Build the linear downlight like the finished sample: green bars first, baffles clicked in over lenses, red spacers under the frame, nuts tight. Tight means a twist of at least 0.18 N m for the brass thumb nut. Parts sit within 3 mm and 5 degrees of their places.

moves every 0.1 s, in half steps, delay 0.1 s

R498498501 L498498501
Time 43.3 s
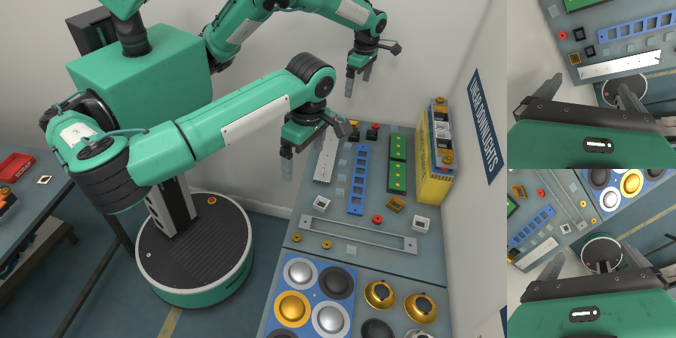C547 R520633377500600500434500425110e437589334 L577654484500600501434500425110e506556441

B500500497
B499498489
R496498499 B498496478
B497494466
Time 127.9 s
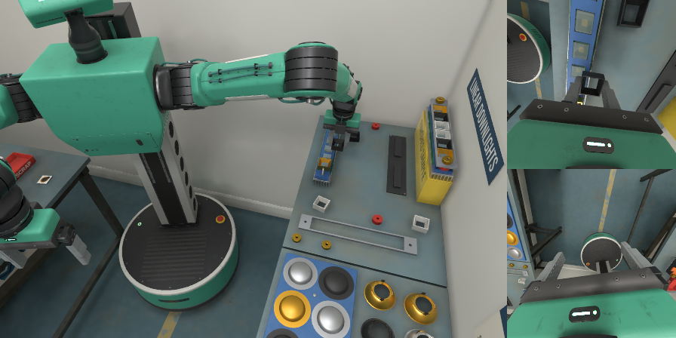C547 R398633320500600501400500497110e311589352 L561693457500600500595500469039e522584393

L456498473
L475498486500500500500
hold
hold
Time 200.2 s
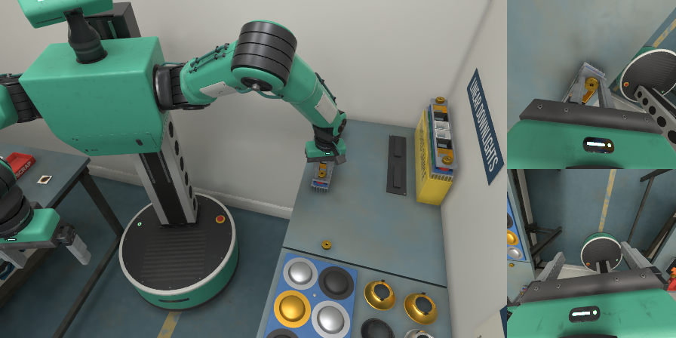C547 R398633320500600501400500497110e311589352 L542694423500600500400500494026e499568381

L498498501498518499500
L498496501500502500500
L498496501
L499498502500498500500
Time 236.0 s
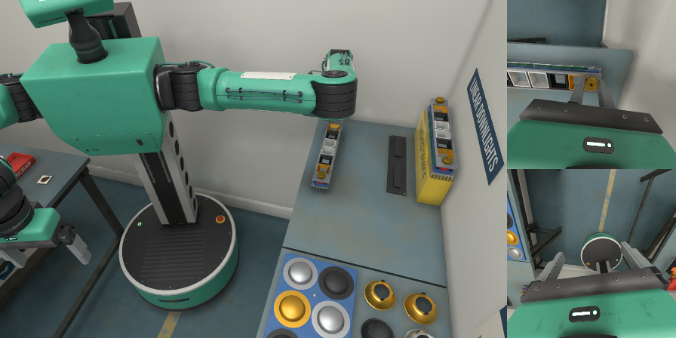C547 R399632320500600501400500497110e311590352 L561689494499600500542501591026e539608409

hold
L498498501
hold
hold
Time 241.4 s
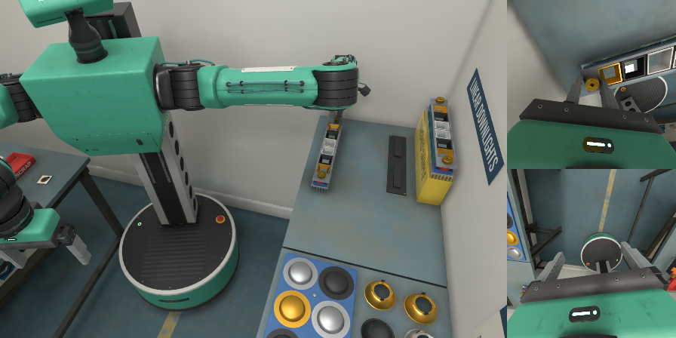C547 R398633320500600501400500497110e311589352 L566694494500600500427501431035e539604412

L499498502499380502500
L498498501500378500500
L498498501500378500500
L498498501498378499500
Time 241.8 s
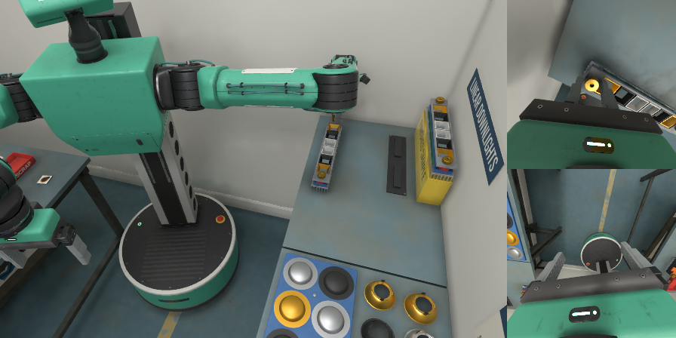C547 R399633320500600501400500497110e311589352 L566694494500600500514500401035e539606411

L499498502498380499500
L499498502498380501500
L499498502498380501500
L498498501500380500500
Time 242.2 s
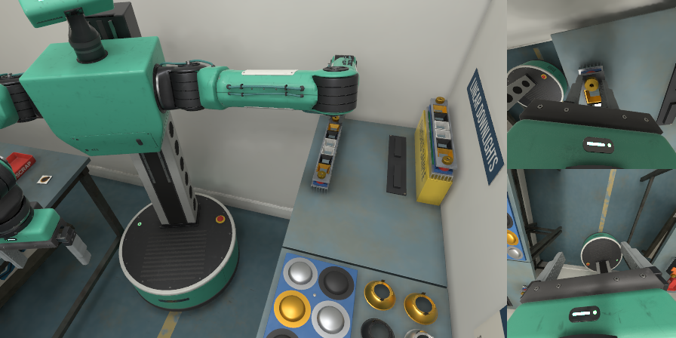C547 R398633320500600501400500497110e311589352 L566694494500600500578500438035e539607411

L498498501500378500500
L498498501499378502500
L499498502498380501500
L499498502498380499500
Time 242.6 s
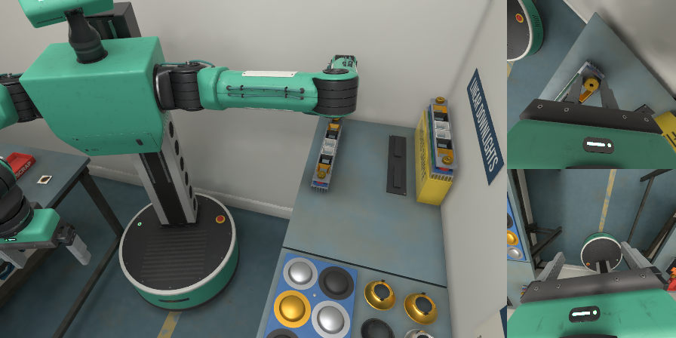C547 R398633320500600501400500497110e311589352 L566694494500600500595500531035e539608410

L498498501500380500500
L498498501500380500500
L498498501500380500500
L499498502500394500500
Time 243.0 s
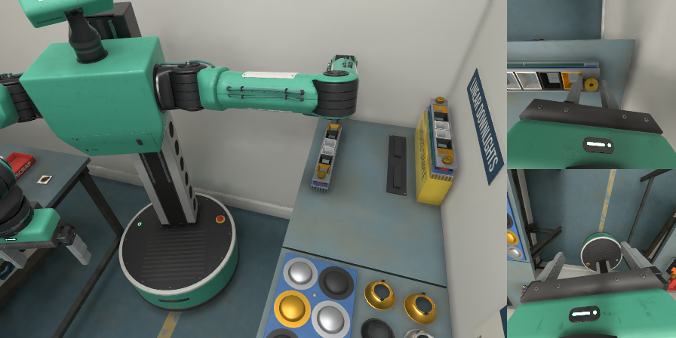C547 R398633320500600501400500497110e311589352 L566694494500600500539500592035e539609410

L499498502500416500488
L499498502498450499500
hold
L498498501500498500500
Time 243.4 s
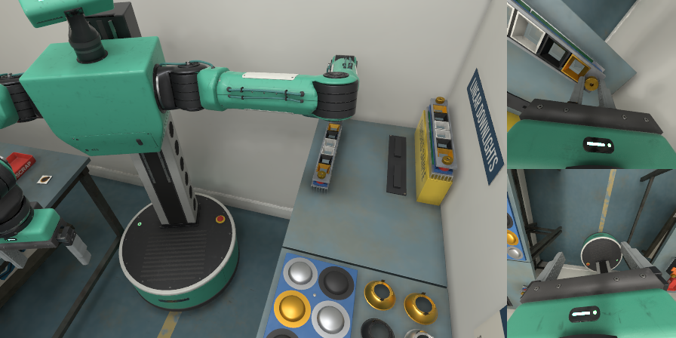C547 R399633320500600501400500497110e311589352 L566694494500600500480500598026e539610410

L498498501500508500500
L498498501500534500500
L498498501500566500500
L498498501500594500500
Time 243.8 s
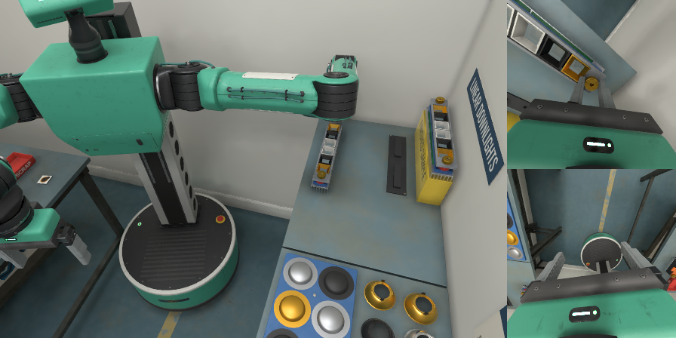C547 R399633320500600501400500497110e311589352 L566694494500600500488500599026e539610410

L498498501500612500500e498488499
L498498501501620498500
L498498501501620498500
L499498502501620498500
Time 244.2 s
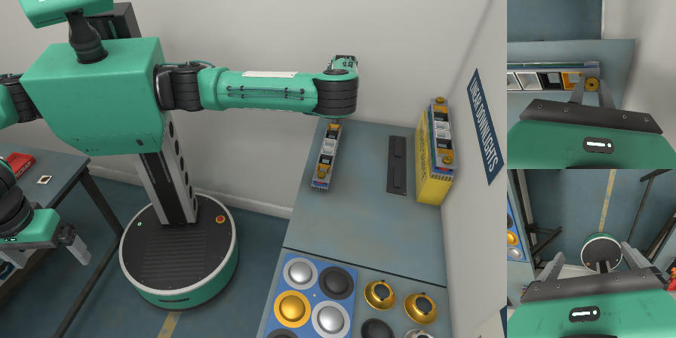C547 R398633320500600501400500497110e311590352 L566694494500600500559500581026e539608410

L499498504500622500500
L499498504501622498500
L499498504501622498500
L499498502501620498500
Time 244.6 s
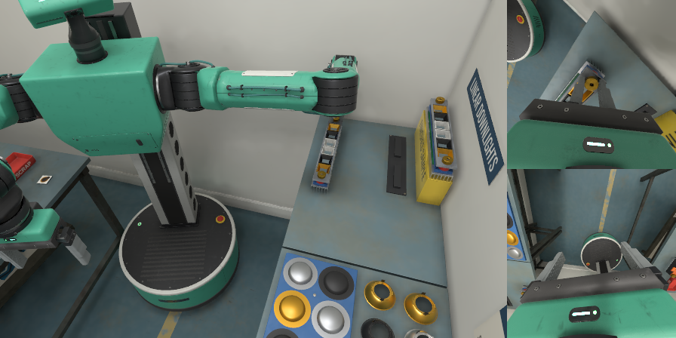C547 R398633320500600501400500497110e311590352 L566694494500600499600500508026e539608411

L499498502501620498500
L499498502501622498500
L499498502501622498500
L499498502501622498500
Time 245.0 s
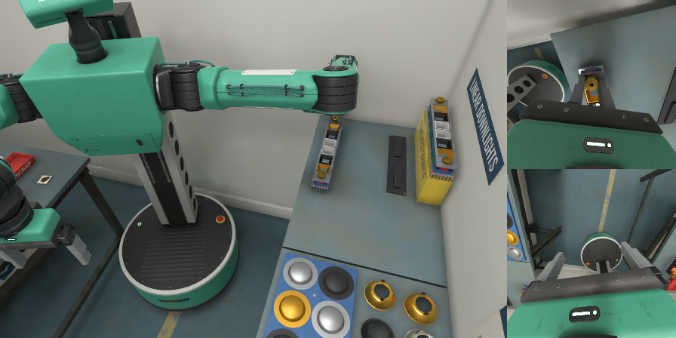C547 R398633320500600501400500497110e311590352 L565694494499600500570500429026e539607411

L499498502501620498500e499486504
L499498502501620498500
L499498502501622498500
L499498502501622498500
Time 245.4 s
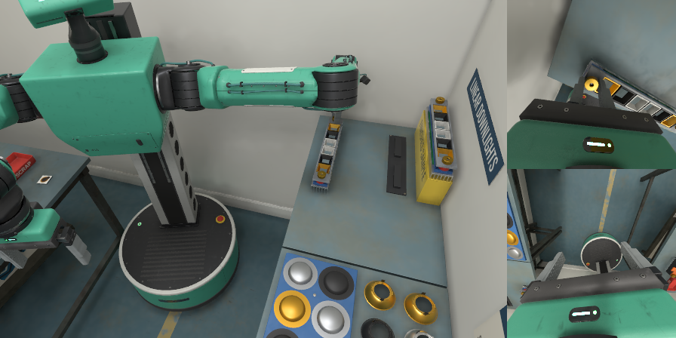C547 R399633320500600501400500497110e311589352 L566694494500600500492500400026e539605412

L499498502501618498500
L499498502501604498500
L499498502501584498510
L499498502500550500509
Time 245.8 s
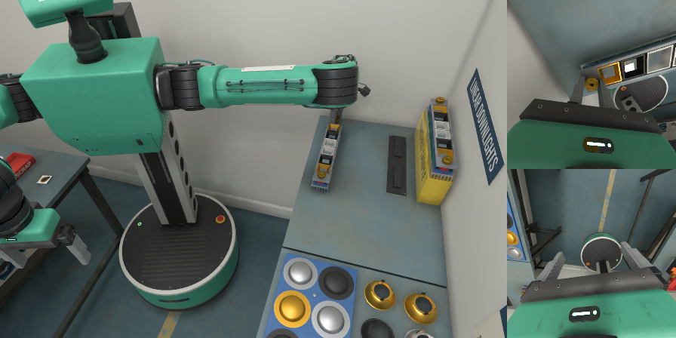C547 R399633320500600501400500497110e311590352 L566694494500600500421500439026e539603413

hold
L498498501
hold
hold
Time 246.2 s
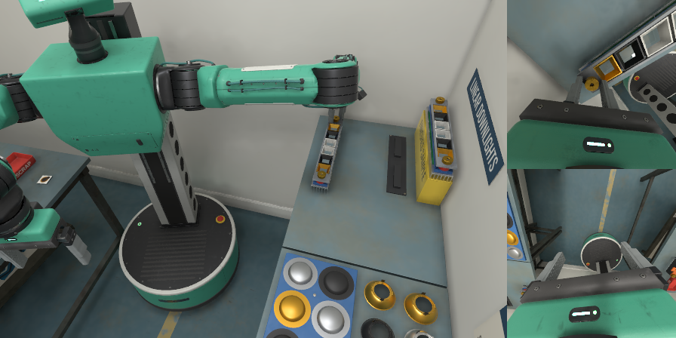C547 R399633320500600501400500497110e311590352 L566694494500600500409500458035e539603413

L498498501500466500500
L498498501500432500500
L498498501498404499500
L499498502498388499500
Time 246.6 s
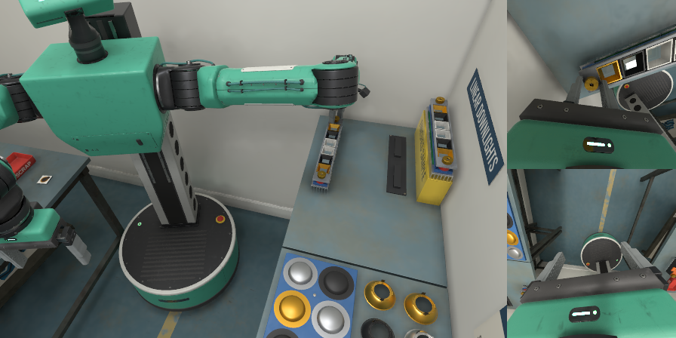C547 R398633320500600501400500497110e311590352 L566694494500600500427500432035e539604412

L499498502500380500500
L498498501499380502500
L498498501499380502500
L497498503500378500500
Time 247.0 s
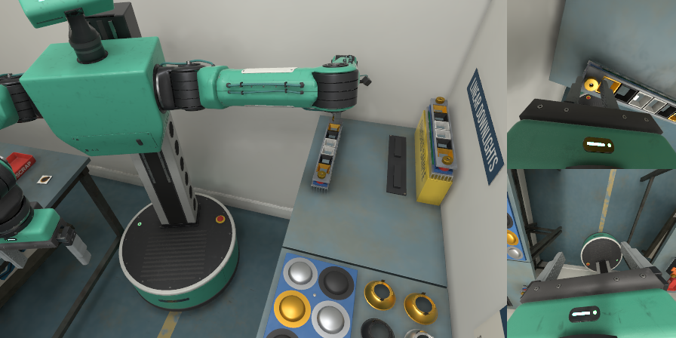C547 R398633320500600501400500497110e311589352 L566694494500600500503500400035e539605412

L498498501498378499500
L498498501498380499500
L499498502500380500500
L499498502500380500500
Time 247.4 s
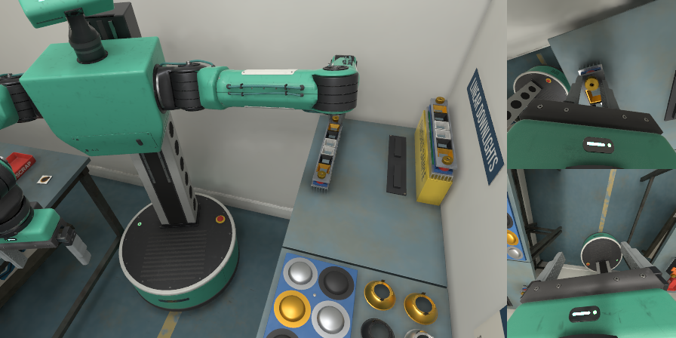C547 R398633320500600501400500497110e311589352 L566694494500600500571500430035e539607411

L499498502498378499500
L498498501498378499500
L498498501499380502500
L498498501499380502500
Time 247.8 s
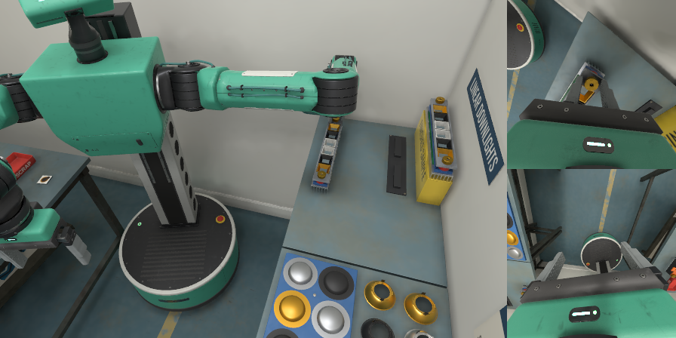C547 R399633320500600501400500497110e311590352 L566694494500600500598500520035e539608411

L499498502498378499500
L498498501498378499500
L498498501500378500500
L498498501500382500500
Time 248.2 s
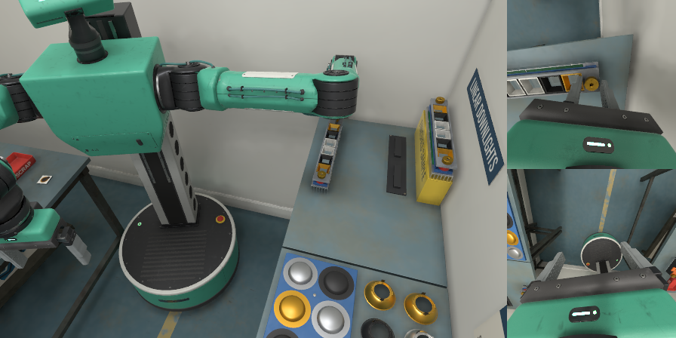C547 R399633320500600501400500497110e311590352 L566694494500600500548500588035e539609410

L499498502500396500500
L499498502498416499488
L499498502500450500500
hold
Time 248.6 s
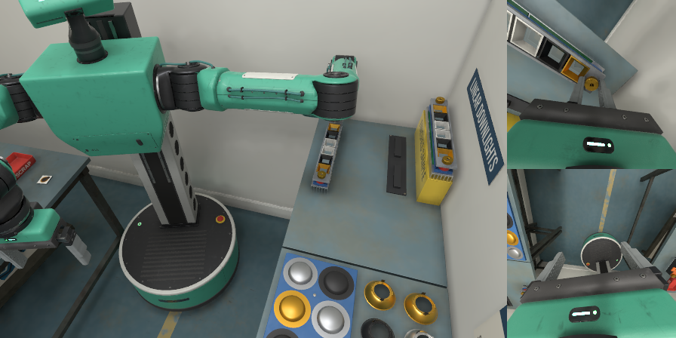C547 R399633320500600501400500497110e311590352 L566694494500600500482500598026e539610410

hold
L498498501500508500496
L497498503500534500500
L497498503500566500500
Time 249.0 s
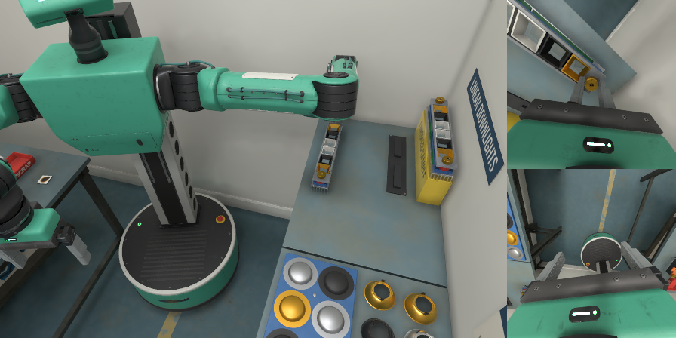C547 R399633320500600501400500497110e311590352 L566694494500600500483500598026e539610410

L498498501500594500500
L498498501500612500500
L498498501500618500500e499490502
L497498503501620498500
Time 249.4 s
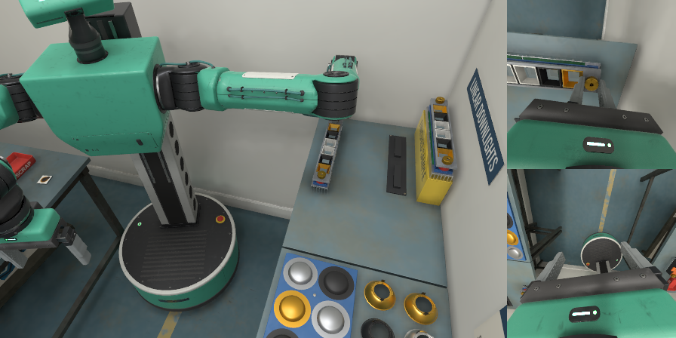C547 R399633320500600501400500497110e311590352 L566694494500600500550500587026e539610410

L497498503501622498500
L497498503501622498500
L498498501501622498500
L498498501501620498500
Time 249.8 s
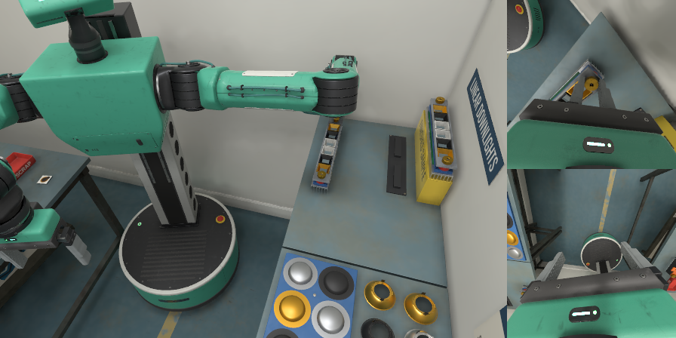C547 R399633320500600501400500497110e311589352 L566694494500600500598500518026e539608411

L499498502501620498500
L499498502501620498500
L499498502501620498500
L499498502501622498500
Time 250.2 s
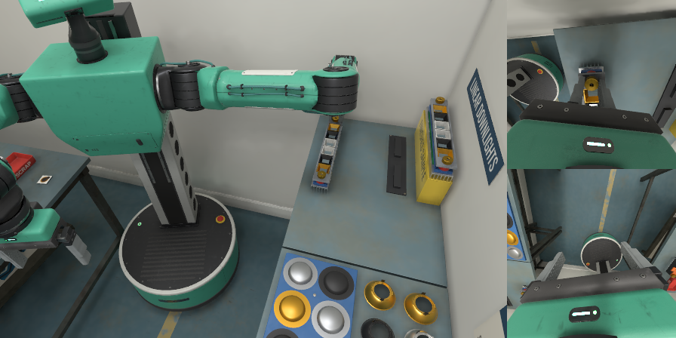C547 R398633320500600501400500497110e311589352 L566694494500600500578500437026e539607411

L499498502501622498500e499486504
L499498502501622498500
L499498502501620498500
L499498502501622498500
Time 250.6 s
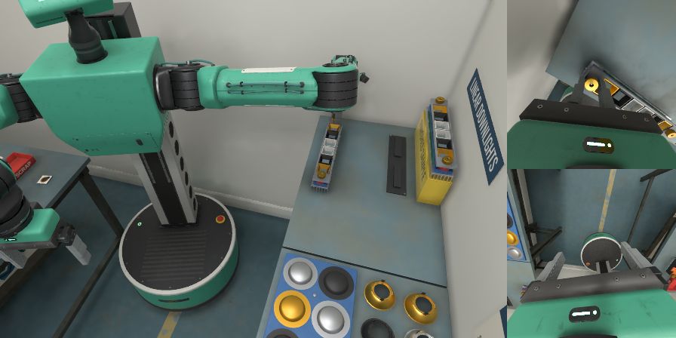C547 R398633320500600501400500497110e311589352 L566694494500600500513500401026e539605412

L498498501501622498500
L498498501501618498500
L498498501501604498500
L498498501501586498510
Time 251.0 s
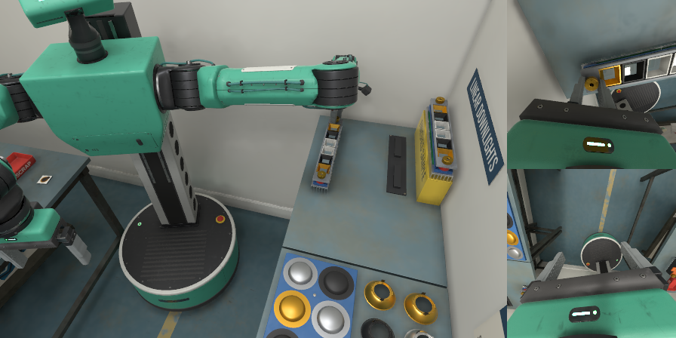C547 R399633320500600501400500497110e311589352 L566694494500600500426500432026e539604412

L498498501501550498508
hold
L499498502
L499498502500498500500
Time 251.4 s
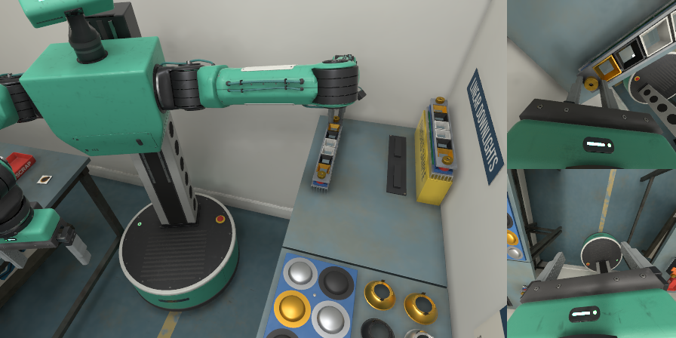C547 R398633320500600501400500497110e311589352 L566694494500600500409500458034e539603412

hold
hold
L498498501500468500500
L498498501500432500500
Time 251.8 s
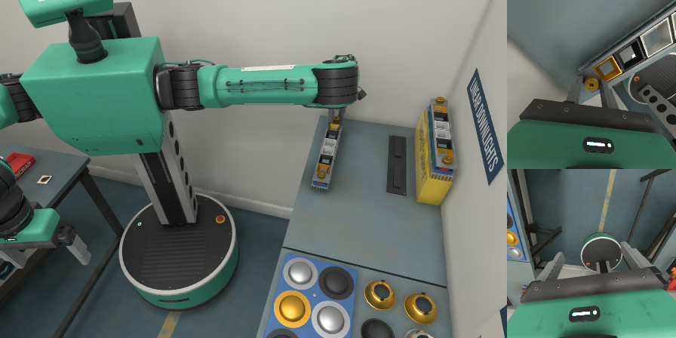C547 R399633320500600501400500497110e311589352 L566694494500600500410500455034e539603412

L498498501499404502500
L499498502498390501500
L499498502498382499500
L497500503500378500500
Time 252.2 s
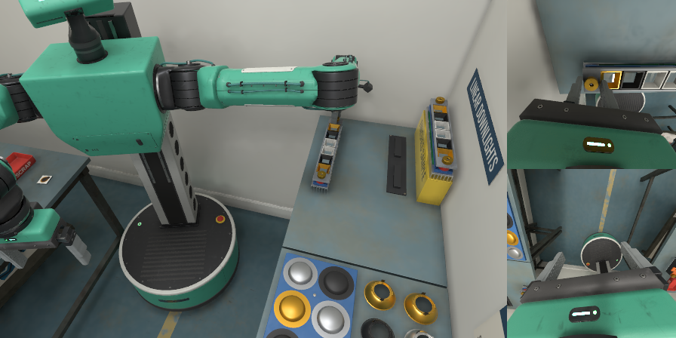C547 R399633320500600501400500497110e311589352 L566694494500600500461500408034e539605412

L497498503499378502500
L498498501499378502500
L499498502498380499500
L498498501498380499500
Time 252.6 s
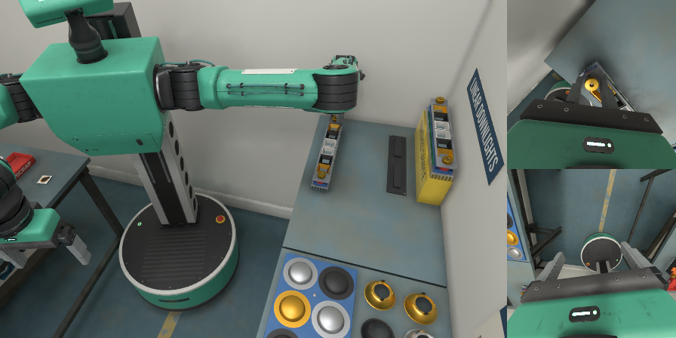C547 R399633320500600501400500497110e311589352 L566694494500600500545500411034e539606411

L498498501500378500500
L498498501500378500500
L499498502500380500500
L499498502498380501500
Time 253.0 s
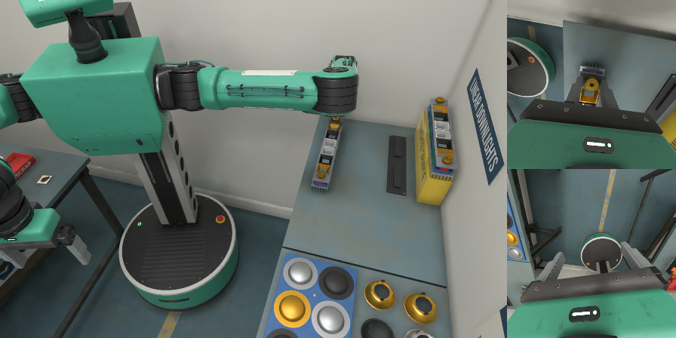C547 R398633320500600501400500497110e311589352 L566694494500600500597500477034e539607411

L499498502498380501500
L498498501500378500500
L498498501500378500500
L498498501500378500500
